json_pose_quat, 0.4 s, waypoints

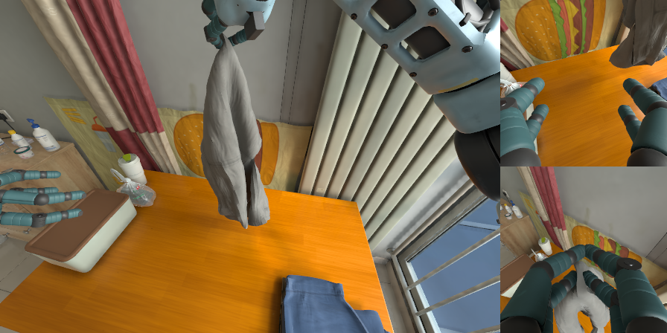R 546 120 719, 72 52 -46, 58 -81 0, 0, tips 19 -3 131, 19 6 132, -19 4 131, -19 -12 132. L 331 417 471, 75 -34 -57, -41 -91 0, 90, tips 19 53 131, 19 -53 131, -19 -53 131, -19 53 131. Base. Head 8 40. Camera 137 14 748, 76 11 -64, 14 -99 0
{"right": {"position": [0.546, 0.120, 0.719], "rotation": [0.159, -0.815, -0.261, -0.492], "gripper": 0.000, "thumb": [0.019, -0.003, 0.131], "index": [0.019, 0.006, 0.132], "middle": [-0.019, 0.004, 0.131], "ring": [-0.019, -0.012, 0.132]}, "left": {"position": [0.331, 0.417, 0.471], "rotation": [0.098, 0.867, -0.184, 0.452], "gripper": 0.090, "thumb": [0.019, 0.053, 0.131], "index": [0.019, -0.053, 0.131], "middle": [-0.019, -0.053, 0.131], "ring": [-0.019, 0.053, 0.131]}, "base": [0.000, 0.000, 0.000], "head": [0.139, 0.697]}

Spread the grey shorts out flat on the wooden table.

{"right": {"position": [0.545, 0.119, 0.719], "thumb": [0.019, 0.021, 0.116], "index": [0.019, -0.029, 0.106], "middle": [-0.019, -0.029, 0.107], "ring": [-0.019, 0.023, 0.109]}, "head": [0.137, 0.697]}
